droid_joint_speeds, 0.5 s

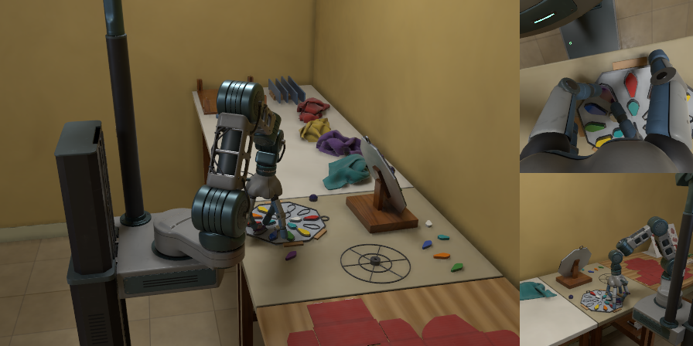R joints 55 -113 21 115 -6 51 28, 305 150 39, -12 -7 -99, 82 56 -14, 29, tips 0 -24 156, 98 0 156, 0 24 156, -98 0 156. Torso joints 576. Base. Camera 20 -1304 884, 17 89 -42, 98 -19 0

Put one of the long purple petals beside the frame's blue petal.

[0.00, 0.01, 0.04, 0.01, 0.01, -0.07, -0.02, 0.91, 0.000, 0.000, 0.000, 0.000, 0.000, 0.000, 0.000, 0.000, 0.000, 0.000, 0.000, 0.000, 0.000, 0.000, 0.000, 0.000]
